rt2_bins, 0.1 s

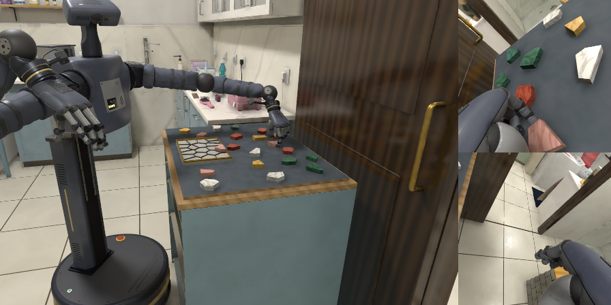R 367 -494 1098, 0 0 -100, 100 0 0, 96, tips 15 -12 123, 21 106 124, 4 106 125, -13 107 122, -28 104 102. L 713 282 872, 1 -2 -100, -61 79 -2, 25, tips 15 -18 124, 15 -73 126, 6 -44 72, -10 -40 63, -21 -39 58. Base. Camera 869 -1061 1334, -25 90 -36, 96 27 1

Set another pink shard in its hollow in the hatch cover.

0 128 128 128 128 128 128 0 128 128 128 128 128 128 128 128 128 128 128 128 128 128 128 128 128 129 128 128 128 229 128 127 128 127 129 128 128 128 127 128 128 127 128 127 127 128 128 128
